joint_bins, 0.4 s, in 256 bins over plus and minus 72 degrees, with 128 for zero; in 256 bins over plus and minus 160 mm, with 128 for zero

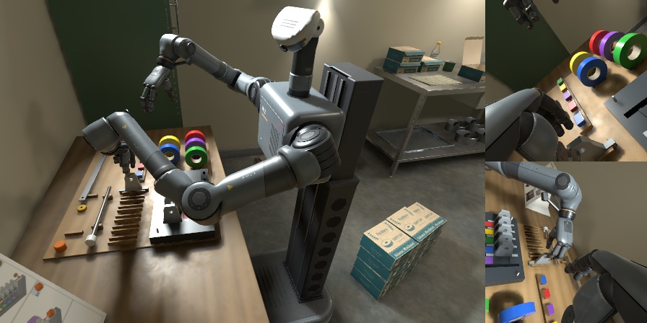R joints 10 79 23 127 101 -85 0, 463 -303 262, 0 0 -100, 75 66 0, 96, tips 17 -13 122, 29 106 123, 6 107 125, -13 41 67. L joints 67 19 -43 77 83 -78 -35, 589 -110 117, 0 -3 -100, 7 100 -3, 28, tips 16 -25 124, 26 -69 125, 6 -69 125, -13 -40 66. Torso joints 617. Base. Camera 394 718 673, -20 -80 -56, -97 23 2

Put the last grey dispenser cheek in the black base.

128 128 128 128 128 128 128 255 128 128 128 128 128 128 128 128 128 128 128 128 125 127 126 127 126 130 126 43 129 123 128 127 133 128 128 132 128 128 128 128 128 128 128 128
